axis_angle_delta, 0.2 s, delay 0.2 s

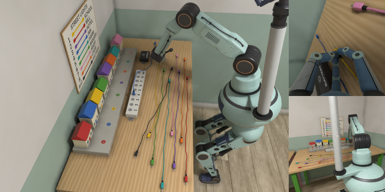R 435 -385 784, 0 -82 -57, 1 57 -82, 1, tips 0 -3 141, 11 3 145, -10 2 145. Base. Camera 329 1078 1790, 11 -71 -69, -99 -13 -2

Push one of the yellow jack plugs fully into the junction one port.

position: 0.0 0.0 3.2; gripper: 3.0; thumb: 0.0 1.8 -1.3; index: -3.5 -1.6 -3.1; middle: 3.5 -1.5 -3.1
base: 0.0 0.0 0.0
